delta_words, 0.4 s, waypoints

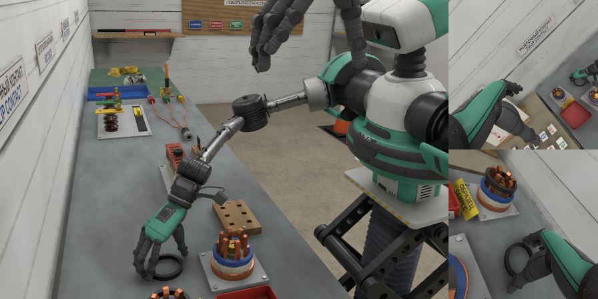R -119 573 690, 0 100 -1, -68 -1 -74, 95, tips 15 -9 124, 21 101 126, 4 101 125, -12 102 122, -27 95 107. L 100 66 430, 0 100 1, 99 0 12, 96, tips 15 12 123, 21 -106 124, 4 -106 125, -13 -107 122, -28 -104 102. Base. Camera 591, 1 39 92, 100 -2 0

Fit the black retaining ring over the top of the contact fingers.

R down 2 away 1 close 14t500505501i500499500m500491500r500487500l500496501 L right 0 B500500500
